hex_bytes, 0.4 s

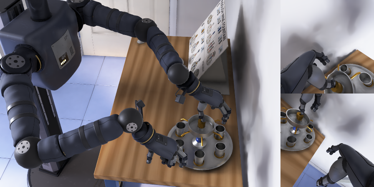R 45 933 684, -2 100 -4, 100 1 -8, 90, tips 15 -6 124, 23 99 126, 6 99 125, -10 40 66, -21 39 59. L 229 926 858, 17 98 -7, -96 18 23, 55, tips 15 -11 125, 24 -82 126, 6 -80 125, -10 -40 66, -22 -39 60. Base. Camera 1086, -3 68 74, 100 4 0

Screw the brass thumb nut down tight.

8008008008008008001098008008008008008008008008008008008008008008007DD95C80D6847884ED91B8007C38008008568007FF851800800800800800800800800800800
